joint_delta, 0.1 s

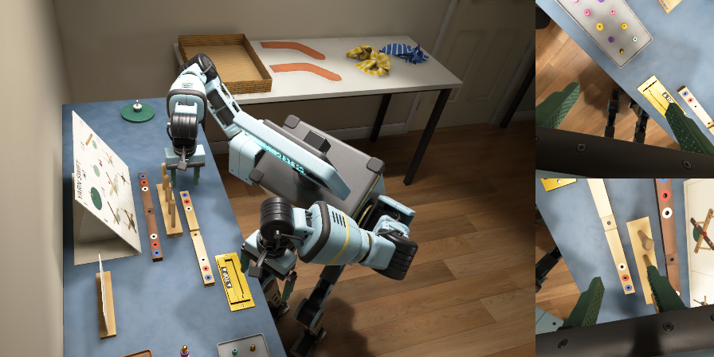R joints 34 133 29 119 138 -87 -13, 382 -302 191, -1 0 -100, 81 -59 -1, 56. L joints 164 19 -95 67 120 -110 51, 556 131 265, 0 0 -100, 0 -100 0, 110. Torso joints 227. Base. Camera 1132 450 1147, -64 -40 -65, -60 79 12

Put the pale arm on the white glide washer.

R414511591526487536576500 L499500500501500501500500 B500500500
